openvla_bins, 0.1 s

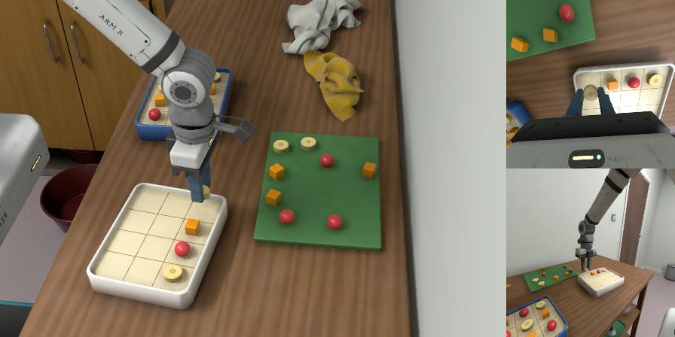R -89 33 1089, 3 75 67, -26 65 -72, 27. Base. Camera 840, -3 -74 -67

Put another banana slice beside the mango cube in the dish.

128 129 128 128 128 128 60 128 128 128
